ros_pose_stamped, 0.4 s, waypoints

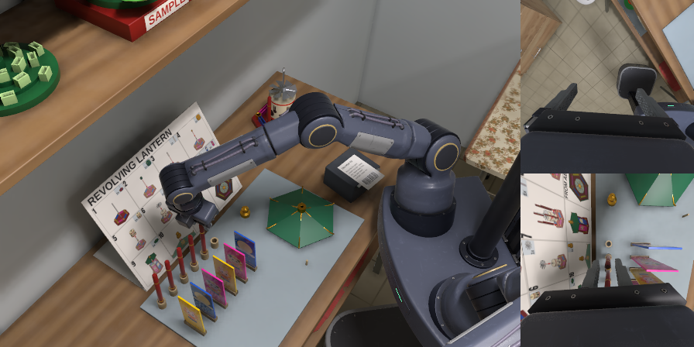R 614 -178 164, -17 -22 -96, -80 60 0, 28. L 373 428 374, 0 0 -100, 0 -100 0, 110. Base. Camera 603 616 1257, -11 -64 -76, -99 15 1
right_pose: {position: {x: 0.6141, y: -0.1781, z: 0.1642}, orientation: {x: 0.441, y: -0.887, z: 0.063, w: 0.124}}
right_gripper: {position: 0.0285}
left_pose: {position: {x: 0.3728, y: 0.4283, z: 0.3736}, orientation: {x: 1.000, y: 0.000, z: -0.001, w: 0.001}}
left_gripper: {position: 0.1100}
base: {forward: 0.0000, left: 0.0000, turn_left: 0.000}

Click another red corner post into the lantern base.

right_pose: {position: {x: 0.6141, y: -0.1779, z: 0.1497}, orientation: {x: 0.441, y: -0.886, z: 0.063, w: 0.124}}
left_pose: {position: {x: 0.3729, y: 0.4283, z: 0.3737}, orientation: {x: 1.000, y: 0.000, z: -0.001, w: 0.000}}
base: {forward: 0.0000, left: -0.0001, turn_left: 0.000}
